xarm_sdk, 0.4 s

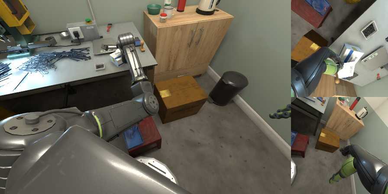R 344 -252 935, 0 1 -100, 91 41 0, 96, tips 15 -12 123, 21 106 124, 4 106 125, -13 107 122, -28 104 102. L 601 454 821, 74 62 -25, 19 16 97, 0, tips 15 -43 124, 24 -52 125, 6 -53 125, -10 -43 56, -22 -42 51. Camera 87 33 1231, 53 28 -80, 46 -89 0
right.set_servo_cartesian([343.8, -251.7, 935.1, -179.9, -0.4, 114.3])
right.set_gripper_position(850)
right.move_thumb(14.9, -12.0, 123.1)
right.move_index(21.1, 105.6, 124.2)
right.move_middle(3.9, 106.3, 125.3)
right.move_ring(-12.5, 106.7, 121.6)
right.move_little(-28.2, 104.4, 102.2)
left.set_servo_cartesian([600.7, 453.7, 821.5, 104.6, -0.2, 130.2])
left.set_gripper_position(0)
left.move_thumb(15.4, -43.3, 123.6)
left.move_index(24.3, -51.5, 125.4)
left.move_middle(6.4, -52.6, 125.0)
left.move_ring(-10.4, -43.0, 56.3)
left.move_little(-21.9, -42.0, 51.0)

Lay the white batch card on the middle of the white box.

right.set_servo_cartesian([343.7, -252.0, 935.4, -180.0, -0.3, 114.3])
left.set_servo_cartesian([603.0, 454.7, 789.2, 104.5, -0.3, 130.2])
left.set_gripper_position(4)
left.move_thumb(25.0, -75.5, 105.6)
left.move_index(18.0, -31.4, 115.0)
left.move_middle(4.1, -31.8, 110.3)
left.move_ring(-10.7, -42.6, 55.8)
left.move_little(-21.5, -42.0, 51.0)
